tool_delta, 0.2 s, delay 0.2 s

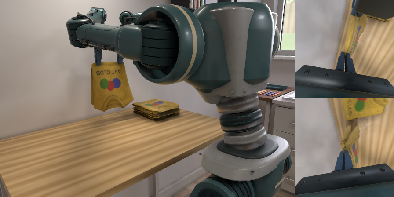R -143 86 1171, -23 96 14, 64 26 -72, 3. L -234 82 1093, -12 96 26, 64 27 -72, 5. Base. Camera 1186, -1 23 97, 100 2 0

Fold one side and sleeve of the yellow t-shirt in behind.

R503476532508499498501 L498477532508500501501 B500500500
